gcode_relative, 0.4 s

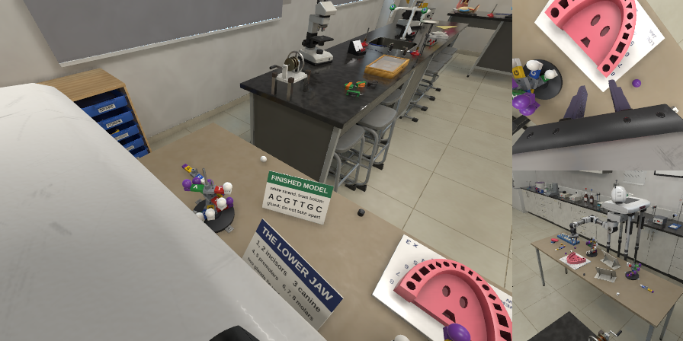R 631 -278 167, 11 20 -97, 86 -51 -1, 40. Base. Head 44 43. Camera 230 57 661, 53 51 -68, 69 -72 0

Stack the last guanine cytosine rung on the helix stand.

G91 G1 X6.7 Y-81.8 Z-24.6 A-0.4 B0.4 C-16.7 S40.4
